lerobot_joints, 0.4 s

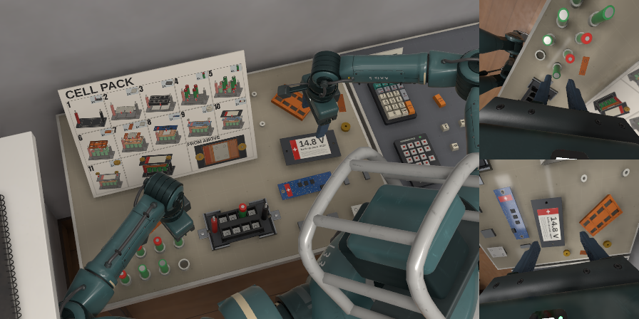R joints 90 38 -105 91 -90 75 -29, 497 -185 917, 0 0 -100, 99 -14 0, 78. L joints 67 56 -81 115 74 -86 -19, 398 233 904, 0 0 -100, 98 22 0, 30. Torso joints 435. Base. Camera -48 318 2144, 39 -21 -90, -46 -89 2
{"right_j1.pos": 89.8, "right_j2.pos": 37.9, "right_j3.pos": -105.3, "right_j4.pos": 90.8, "right_j5.pos": -90.4, "right_j6.pos": 74.5, "right_j7.pos": -29.1, "right_grip.pos": 71, "left_j1.pos": 66.7, "left_j2.pos": 56.4, "left_j3.pos": -80.9, "left_j4.pos": 114.8, "left_j5.pos": 74.3, "left_j6.pos": -86.0, "left_j7.pos": -19.3, "left_grip.pos": 28, "t1.pos": 435.4, "forward.pos": 0.0, "left.pos": 0.0, "turn_left.pos": 0.0}

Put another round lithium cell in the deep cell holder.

{"right_j1.pos": 90.5, "right_j2.pos": 37.7, "right_j3.pos": -106.1, "right_j4.pos": 90.7, "right_j5.pos": -89.9, "right_j6.pos": 74.1, "right_j7.pos": -11.8, "right_grip.pos": 71, "left_j1.pos": 64.7, "left_j2.pos": 62.0, "left_j3.pos": -80.3, "left_j4.pos": 112.9, "left_j5.pos": 74.4, "left_j6.pos": -82.8, "left_j7.pos": -20.9, "left_grip.pos": 28, "t1.pos": 435.0, "forward.pos": -0.2, "left.pos": 0.0, "turn_left.pos": 0.0}
